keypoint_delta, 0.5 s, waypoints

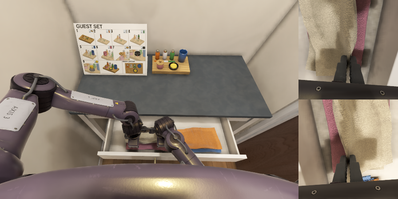R 62 744 211, 0 100 0, 2 0 100, 5. L -71 744 209, 0 100 0, -3 0 -100, 6. Base. Head 0 57. Camera 1487, 0 84 54, 100 0 0

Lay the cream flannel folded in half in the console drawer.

R500512485499500496499500505 L499512486500499495501499504 B500500500 E500500
